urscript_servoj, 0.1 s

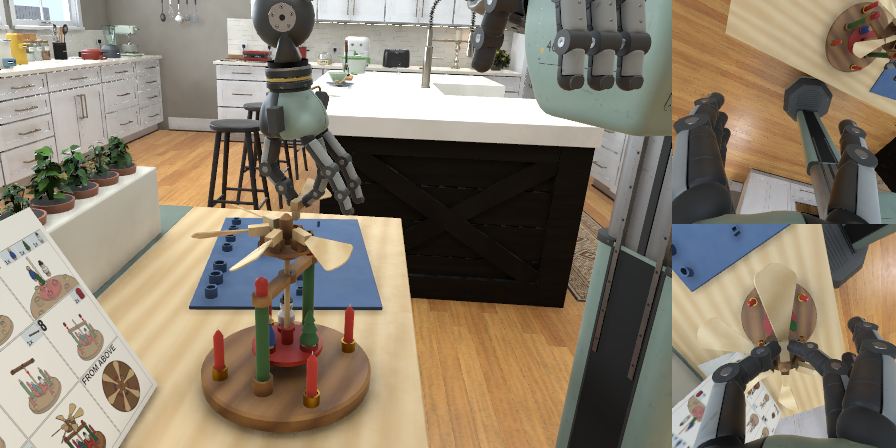R joints 110 8 -116 86 -70 27 23, 531 -28 275, -10 -1 -99, -80 60 7, 5, tips 0 -12 143, 23 78 145, 0 10 145, -23 79 145. L joints 161 47 -138 121 -79 42 -121, 418 301 478, 0 0 -100, 0 -100 0, 126, tips 0 76 145, 23 -74 147, 0 -74 147, -23 -74 147. Torso joints 826. Base. Camera 683 680 493, -26 -90 -34, -96 27 3
servoj([1.9230, 0.1412, -2.0290, 1.5051, -1.2258, 0.4674, 0.4096]) # right
rq_move(245) # right
set_thumb([0.000, -0.012, 0.143]) # right
set_index([0.023, 0.078, 0.145]) # right
set_middle([0.000, 0.010, 0.145]) # right
set_ring([-0.023, 0.079, 0.145]) # right
servoj([2.8109, 0.8206, -2.4118, 2.1157, -1.3729, 0.7269, -2.1196]) # left
rq_move(0) # left
set_thumb([0.000, 0.076, 0.145]) # left
set_index([0.023, -0.074, 0.147]) # left
set_middle([0.000, -0.074, 0.147]) # left
set_ring([-0.023, -0.074, 0.147]) # left
set_torso([0.826])
set_base([0.000, 0.000, 0.0000])

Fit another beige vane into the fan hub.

servoj([1.9111, 0.1477, -2.0316, 1.5001, -1.2174, 0.4638, 0.4060]) # right
rq_move(255) # right
set_thumb([0.000, 0.014, 0.128]) # right
set_middle([0.000, -0.029, 0.117]) # right
set_ring([-0.023, 0.078, 0.145]) # right
set_base([0.000, 0.000, -0.0002])
